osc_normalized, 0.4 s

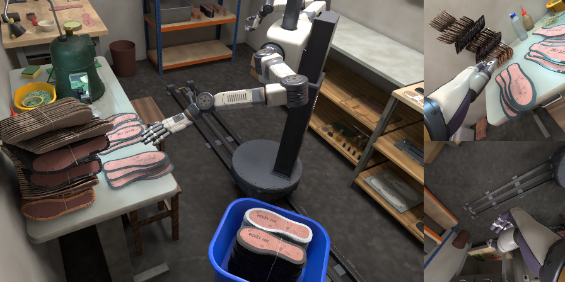R 456 -563 885, 92 -24 -31, -30 8 -95, 21, tips 15 28 124, 21 65 126, 4 65 126, -13 65 122, -27 67 109. L 268 750 876, 19 24 -95, -59 -74 -31, 29, tips 62 -99 77, 26 -141 100, 4 -146 109, -17 -141 102, -38 -117 92. Base. Camera -275 1541 1706, 31 -69 -65, -89 -45 6

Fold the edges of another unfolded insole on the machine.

[0.000, 0.000, 0.000, 0.000, 0.000, 0.000, 0.55, 0.000, 0.000, 0.000, 0.000, 0.000, 0.000, 0.000, 0.000, 0.000, 0.000, 0.000, 0.000, 0.000, 0.000, 0.000, 0.000, 0.000, 0.000, 0.000, 0.000, 0.000, 1.00, -0.086, 0.102, 0.106, 0.016, 0.157, 0.118, 0.002, 0.619, -0.086, 0.035, 0.532, 0.031, 0.052, 0.322, 0.051, 0.000, 0.000, 0.000]
